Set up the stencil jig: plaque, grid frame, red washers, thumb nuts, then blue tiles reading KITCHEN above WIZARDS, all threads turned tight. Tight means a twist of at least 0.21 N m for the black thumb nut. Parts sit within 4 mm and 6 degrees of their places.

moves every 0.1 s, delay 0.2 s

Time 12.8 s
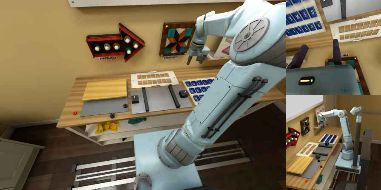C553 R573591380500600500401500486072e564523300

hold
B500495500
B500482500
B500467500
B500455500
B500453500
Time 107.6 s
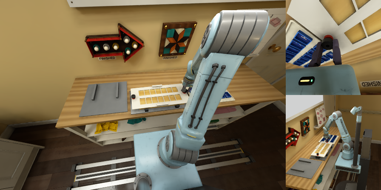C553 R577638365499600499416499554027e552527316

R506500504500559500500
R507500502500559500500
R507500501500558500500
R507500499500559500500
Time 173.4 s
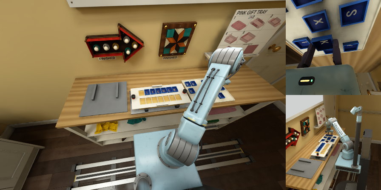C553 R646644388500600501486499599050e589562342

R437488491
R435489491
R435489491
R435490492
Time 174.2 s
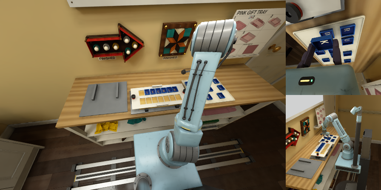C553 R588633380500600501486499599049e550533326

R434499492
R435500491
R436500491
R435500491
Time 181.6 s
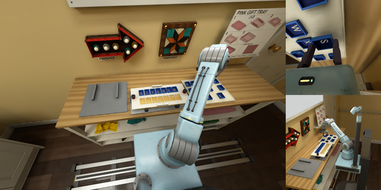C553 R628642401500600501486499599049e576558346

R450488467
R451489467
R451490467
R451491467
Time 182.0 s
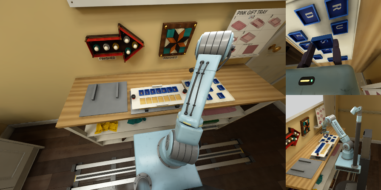C553 R607636387500600501486499599049e561541334

R451493467
R451495467
R450497467
R451499467
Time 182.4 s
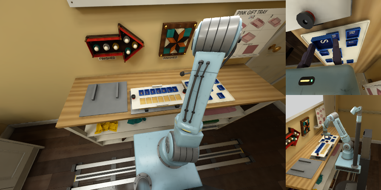C553 R586633373500600501486499599049e550530320

R457503471
R465508477
R478514486
R491516494
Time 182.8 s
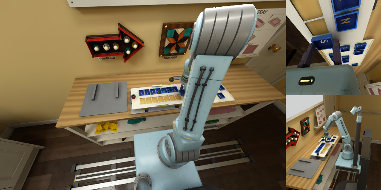C553 R569634361501600501486499599049e543525311

R498511499
R500504500
hold
hold
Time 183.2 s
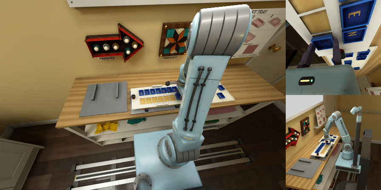C553 R565639358500600500486500599049e542525311

hold
R499501500500500499500
R499502500499500499500
R499503500
R500504500
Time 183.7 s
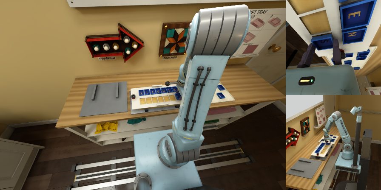C553 R565639358501600500486500599049e541525311

R501504500
R500504500
hold
hold
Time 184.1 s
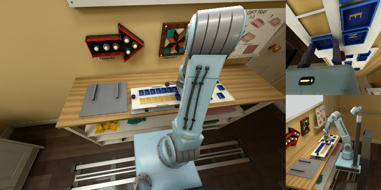C553 R565641358501600499486501599049e541526313

hold
R500500500500500500510
R500500500500500500504
hold
hold
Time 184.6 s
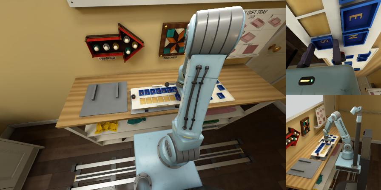C553 R564641358501600499486501599055e541526313

R500498500
R500489501
R503480503500500500504
R516479511
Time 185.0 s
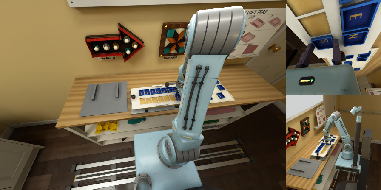C553 R564639358501600499486501599054e541525312

R530484520
R541492527
R547498530501500500500
R549504531
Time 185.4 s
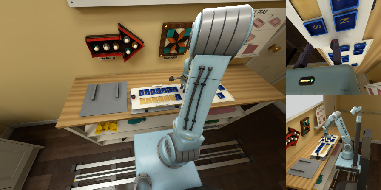C553 R573632365501600499486501599058e543525311

R548509530
R541520526
R531528520
R518528512
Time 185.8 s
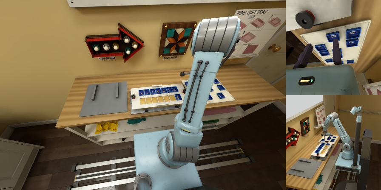C553 R594635377501600500486500599058e552533325

R507521504
R501512501
R500504500
hold
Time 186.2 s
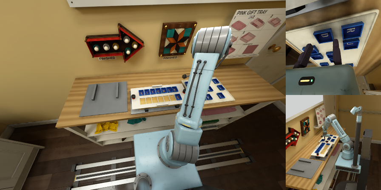C553 R600646382501600500486500599058e559542335

hold
R499506501
R499512500
R500514500500500501500
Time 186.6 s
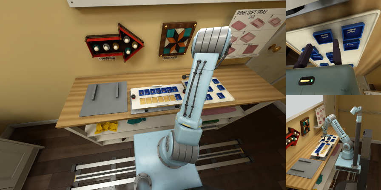C553 R600647382501600500486500599058e559542336

R500512500500500501489
R500507500
hold
hold
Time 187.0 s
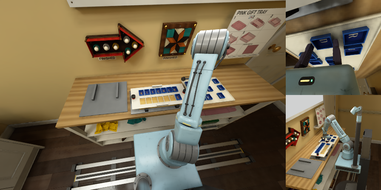C553 R600651382500600500486500599051e560544338

R499499500
R499489500500500500496
R498476500
R491464495
R481459489
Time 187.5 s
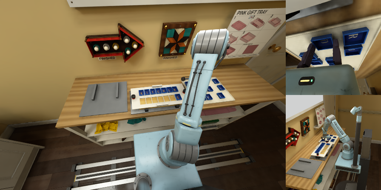C553 R600648382500600500486500599050e559542335

R466467482
R456481477
R450491474
R450497472
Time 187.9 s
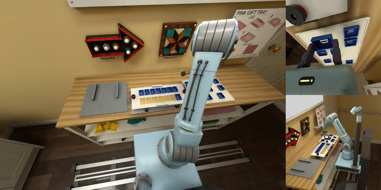C553 R592635377500600501486499599049e552533326

R449500472
R449501473
R456504476
R464509481
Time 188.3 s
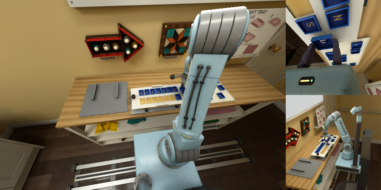C553 R570632365500600500486500599049e542525312

R478514489
R491516495
R498511499
R500504500
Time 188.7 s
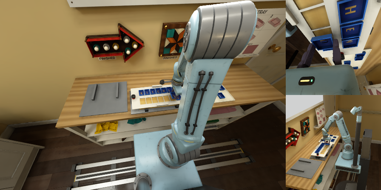C553 R554636357500600500486500599049e538523306

hold
hold
R501501500499501500500
R501503500498501501500
R501504500499500501500
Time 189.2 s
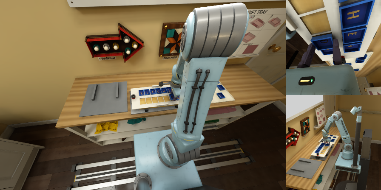C553 R554639357500600500486500599049e537524308

R500504500
R500505500
R500505500
hold
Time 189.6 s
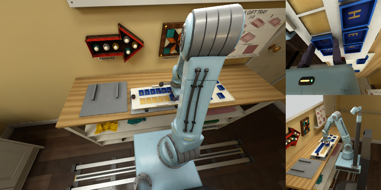C553 R554640357499600499487501599049e537525311

hold
hold
R500501500500500500510
R500501500500500500504
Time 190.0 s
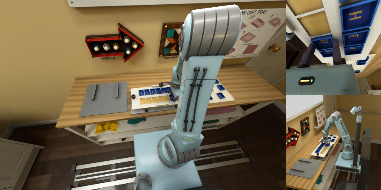C553 R554641357499600499487501599050e537525311

hold
hold
R500498500
R500488501
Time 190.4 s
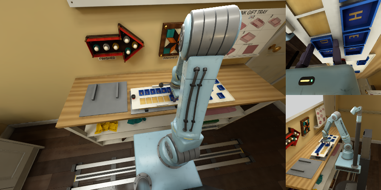C553 R554642357499600499487501599054e537525311

R502478504500500500504
R515478516
R529485530
R539493539500500499500
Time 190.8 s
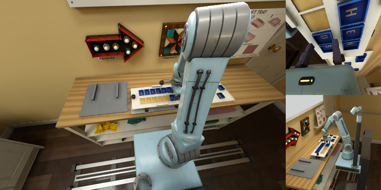C553 R557634360499600499487501599058e538524308

R543498542
R544500543501500500500
R544501544501500500500
R545503544
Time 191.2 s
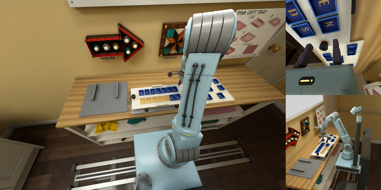C553 R574632377500600499487501599058e544530322

R543509543
R537519537501499499500
R532527532
R520528520501500500500
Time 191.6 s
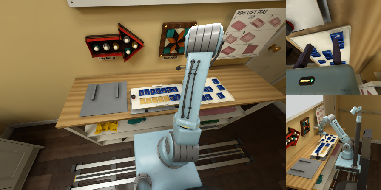C553 R590635393500600499486501599058e551539334

R508523509
R501512502
hold
hold
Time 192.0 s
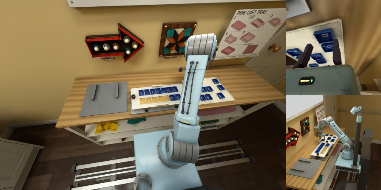C553 R597645401500600500486500599058e558550344

hold
R499507500
R499513500
R500514500
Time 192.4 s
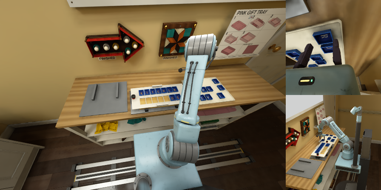C553 R597647401500600500486500599058e558551345

R500512500500501500489
R500507500
hold
hold
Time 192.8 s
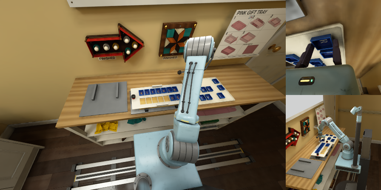C553 R597652401500600500487500599050e558553347

R500498500
R500488500500500500496
R498475498
R489463491
R478460482
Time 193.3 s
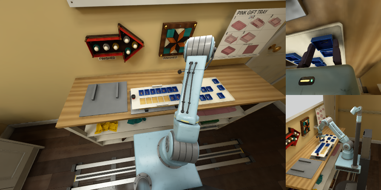C553 R597646400500600500487500599050e557550344

R466468473
R458480465
R454492462
R453498461
